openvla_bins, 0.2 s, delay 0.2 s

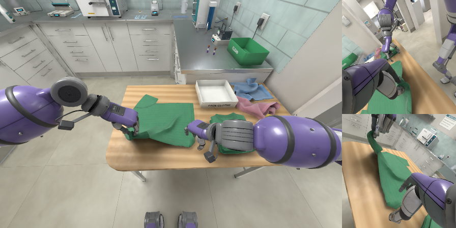R 94 111 488, 0 62 79, -56 -65 51, 43, tips 15 7 125, 15 86 125, 6 44 74, -10 41 66. L -150 72 437, 0 62 78, -100 3 -2, 0, tips 16 -38 123, 17 -54 124, 7 -45 63, -10 -43 56. Base. Head 0 52. Camera 1319, 0 -62 -78

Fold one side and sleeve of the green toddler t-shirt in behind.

128 128 128 128 129 128 106 128 128 128 128 129 128 128 128 128 128 128 128 128 128 128 128 128 128 0 128 128 128 128 128 128 128 128 128 128 128 128 128 128 128 128 128
